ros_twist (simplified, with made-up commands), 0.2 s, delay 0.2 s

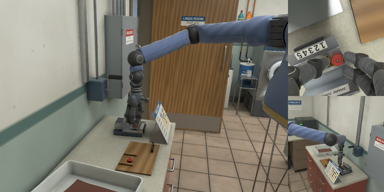R 696 -507 99, 1 0 -100, 57 82 1, 24, tips 0 -24 177, 15 23 178, -15 23 178. Camera 676 745 650, -2 -95 -30, -100 1 3

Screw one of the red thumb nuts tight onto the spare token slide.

twist: {linear: {x: 0.011, y: -0.001, z: 0.001}, angular: {x: -0.03, y: -0.02, z: 1.79}}
gripper: {position: 0.024}
thumb: {thumb_x: 0.000, thumb_y: 0.000, thumb_z: 0.000}
index: {index_x: 0.000, index_y: 0.000, index_z: 0.000}
middle: {middle_x: 0.000, middle_y: 0.000, middle_z: 0.000}
